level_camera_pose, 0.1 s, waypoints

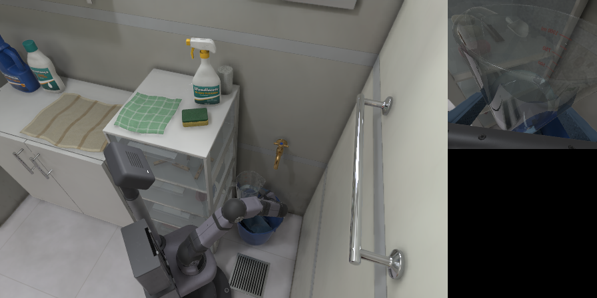R 121 1346 782, -48 61 63, 79 -1 61, 121. Camera 1950, 0 77 64, 100 1 0
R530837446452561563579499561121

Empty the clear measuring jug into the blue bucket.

R532843446449561561576499564111
